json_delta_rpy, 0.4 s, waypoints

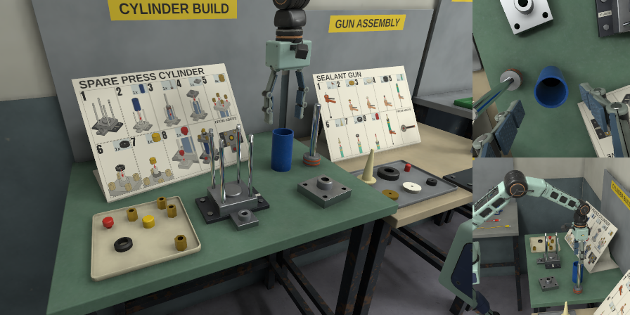R 611 4 160, 0 0 -100, 0 100 0, 84. Base. Camera -9 458 400, 80 -40 -44, -45 -89 -1

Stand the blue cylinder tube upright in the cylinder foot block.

{"arm": {"position": {"x": 1.9, "y": -1.1, "z": -60.0}, "rotation": {"roll": -0.1, "pitch": 0.0, "yaw": 0.1}}, "base": {"forward": -0.1, "left": 0.0, "turn_left": 0.0}}
